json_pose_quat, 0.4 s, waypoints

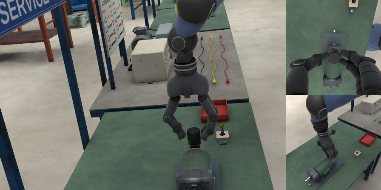R 810 43 147, -1 0 -100, -100 1 1, 41, tips 0 -32 177, 15 31 178, -15 31 178. Base. Camera 733 1033 667, 19 -91 -37, -98 -14 -14
{"arm": {"position": [0.810, 0.043, 0.147], "rotation": [0.002, 0.704, -0.710, -0.002], "gripper": 0.041, "thumb": [0.000, -0.032, 0.177], "index": [0.015, 0.031, 0.178], "middle": [-0.015, 0.031, 0.178]}, "base": [0.000, 0.000, 0.000]}

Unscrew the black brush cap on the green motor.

{"arm": {"position": [0.809, 0.041, 0.146], "rotation": [0.003, 0.374, -0.927, 0.003], "index": [0.015, 0.032, 0.178]}}
